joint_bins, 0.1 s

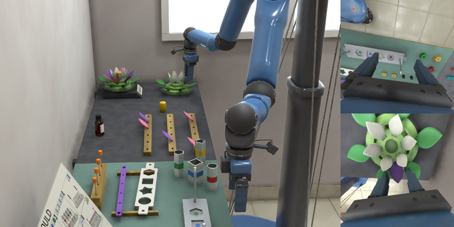R joints 63 19 70 3 -88 103, 303 -636 900, 5 1 -100, 24 -97 0, 46. L joints 70 28 80 0 -108 -70, 255 699 1029, 0 0 -100, 0 100 0, 94. Torso joints 831. Base. Camera 446 1746 1729, -2 -92 -40, -100 2 -1

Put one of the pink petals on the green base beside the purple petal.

127 126 143 128 115 126 134 128 128 128 128 128 128 255 128 128 128 128
